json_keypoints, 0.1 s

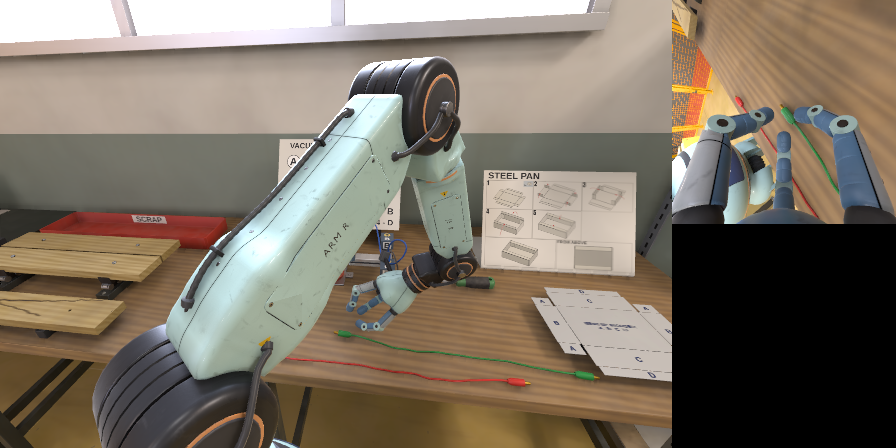R 382 -120 61, 0 73 -68, 0 -68 -73, 28, tips 0 -22 146, 19 11 147, -19 11 146. Base. Camera -146 -159 578, 87 14 -47, 14 -99 -3
{"arm": {"points": [380.9, -207.9, 142.8, 381.5, -103.7, 78.7, 381.5, -136.2, 43.6], "thumb": [0.0, -21.9, 146.4], "index": [19.0, 11.1, 146.6], "middle": [-19.0, 10.8, 146.2]}, "base": [0.0, 0.0, 0.000]}

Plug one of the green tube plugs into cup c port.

{"arm": {"points": [371.7, -207.4, 132.8, 375.9, -102.3, 70.2, 373.9, -134.8, 34.3], "thumb": [0.0, -22.2, 146.7], "index": [18.8, 11.2, 146.6], "middle": [-19.2, 10.9, 146.4]}}
